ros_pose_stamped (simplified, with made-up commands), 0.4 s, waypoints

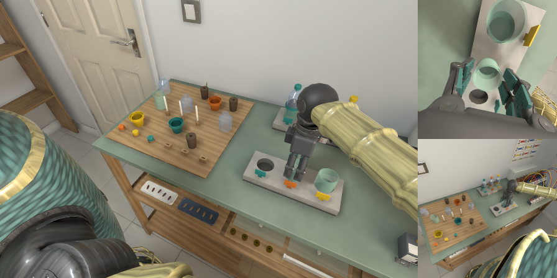R 611 -363 74, 1 -1 -100, -99 -13 0, 62. Camera 120 -429 627, 56 45 -70, 59 -81 -5
pose: {position: {x: 0.6109, y: -0.3629, z: 0.0736}, orientation: {x: 0.753, y: -0.658, z: 0.005, w: 0.001}}
gripper: {position: 0.0621}

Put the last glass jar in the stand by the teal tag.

pose: {position: {x: 0.6107, y: -0.3637, z: 0.0788}, orientation: {x: 0.754, y: -0.657, z: 0.003, w: 0.000}}
gripper: {position: 0.0615}
